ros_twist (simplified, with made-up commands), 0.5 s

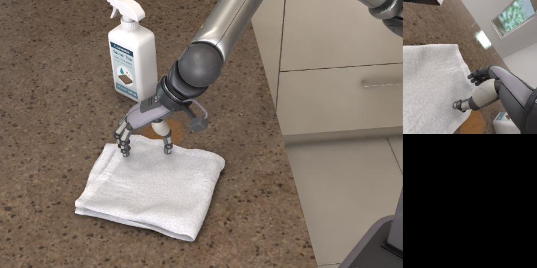R 580 -396 52, 0 0 -100, 64 -77 0, 59, tips 13 4 105, 18 76 106, 3 75 105, -10 76 102. Camera 1166 227 891, -56 -47 -69, -63 77 -1

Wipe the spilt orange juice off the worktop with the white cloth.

twist: {linear: {x: 0.001, y: 0.000, z: -0.058}, angular: {x: 0.00, y: 0.00, z: 0.00}}
gripper: {position: 0.060}
thumb: {thumb_x: 0.000, thumb_y: 0.000, thumb_z: 0.000}
index: {index_x: 0.000, index_y: 0.000, index_z: 0.000}
middle: {middle_x: 0.000, middle_y: 0.000, middle_z: 0.000}
ring: {ring_x: 0.000, ring_y: 0.000, ring_z: 0.000}
